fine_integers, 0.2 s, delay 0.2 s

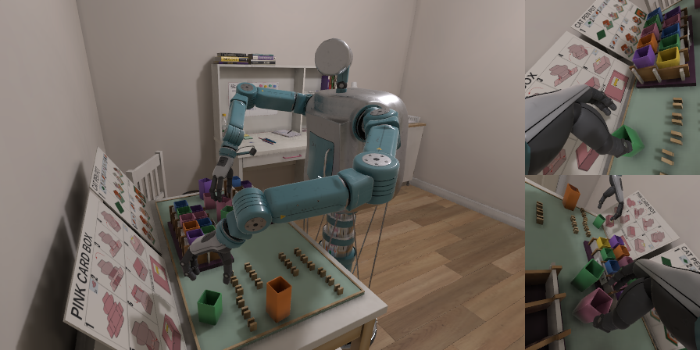R 520 9 120, 0 -1 -100, 65 76 0, 63, tips 15 8 125, 24 85 125, 6 86 125. L 615 416 109, 0 -1 -100, -86 51 0, 63, tips 16 -8 125, 24 -85 125, 6 -86 125. Base. Camera 651 943 564, -27 -89 -37, -96 28 2
52004,892,12041,10902,29412,-58,6269,1503,781,12468,2430,8527,12548,613,8575,12538,61520,41586,10922,15544,-27213,54,6265,1557,-784,12458,2380,-8546,12548,611,-8552,12520,0,0,0

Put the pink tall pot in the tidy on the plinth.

52005,882,12031,10901,29420,-59,6287,1509,791,12471,2428,8547,12548,609,8569,12543,62076,43725,8918,15228,-27490,29,6342,1563,-778,12458,2377,-8484,12547,607,-8559,12515,-2,-14,1
